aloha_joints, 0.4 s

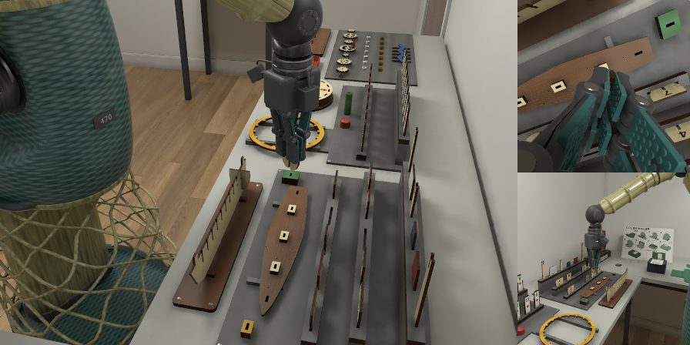R joints 143 13 44 110 -41 -56 81, 628 35 148, 0 0 -100, 37 93 0, 4. Torso joints 486. Base. Camera 959 -615 591, -43 71 -56, 86 51 -1
[2.502, 0.219, 0.776, 1.926, -0.716, -0.977, 1.421, 0.03, 0.486, 0.000, 0.000, 0.000]

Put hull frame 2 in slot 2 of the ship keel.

[2.484, 0.335, 0.877, 2.093, -0.852, -0.999, 1.029, 0.00, 0.486, 0.000, 0.000, 0.000]
